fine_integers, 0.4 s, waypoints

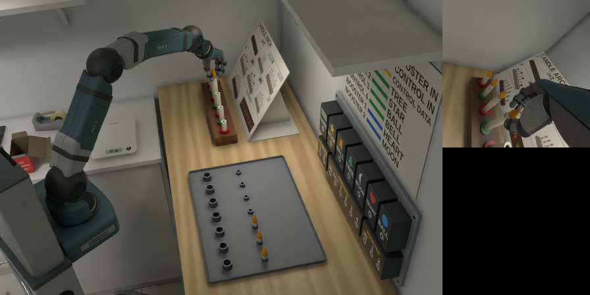R 733 122 180, 0 0 -100, 99 16 0, 23, tips 15 28 124, 24 66 125, 7 66 125. Base. Camera -260 -1078 1131, 49 59 -64, 73 -68 -7
73274,12221,18006,-20389,-23887,25,2316,1547,2776,12395,2392,6615,12503,696,6569,12474,0,0,0

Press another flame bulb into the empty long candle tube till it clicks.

72364,10807,22742,-20609,-23717,15,2579,1556,2630,12395,2367,6754,12558,696,6694,12479,-14,-6,-4
